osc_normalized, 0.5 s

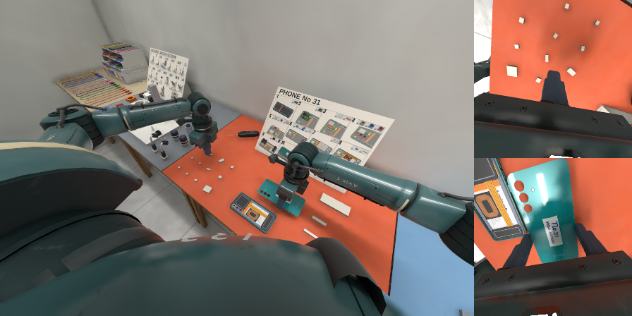R 432 23 51, 0 0 -100, 99 -14 0, 77. L 449 361 101, 0 -1 -100, 100 -2 0, 0. Base. Head 28 47. Camera 100 38 559, 60 32 -73, 47 -88 0

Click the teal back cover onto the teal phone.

[-0.172, 0.441, -0.064, -0.005, 0.000, 0.000, -0.37, 0.000, 0.000, 0.000, 0.000, 0.000, 0.000, 1.00, 0.000, 0.000, 0.000, 0.000, 0.000]
